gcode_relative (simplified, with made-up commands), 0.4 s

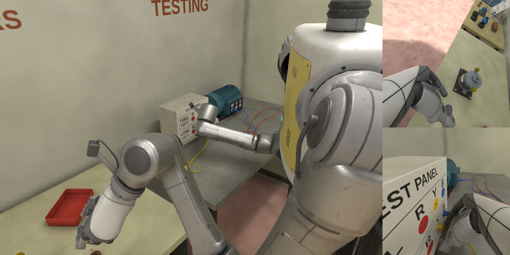R 429 -620 46, 49 -29 -82, -51 -86 0, 1, tips 18 39 122, 19 63 124, 7 48 67, -11 46 60. L 542 186 225, 72 -39 -57, 1 -82 58, 9, tips 17 -33 122, 18 -69 123, 7 -47 80, -11 -44 71. Base. Camera 216 548 649, 20 -87 -45, -98 -20 -4

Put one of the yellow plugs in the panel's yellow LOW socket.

T1 G91 G1 X-0.4 Y0.1 Z0.5 A0.0 B0.0 C0.0 S8.8
T1 M100 (thumb) -1.3 -5.7 -0.1
T1 M100 (index) -1.2 7.2 -0.8
T1 M100 (middle) 0.0 -1.5 6.7
T1 M100 (ring) 0.0 -1.3 5.2
T2 G91 G1 X0.0 Y0.0 Z0.0 A0.0 B0.0 C0.0 S9.5
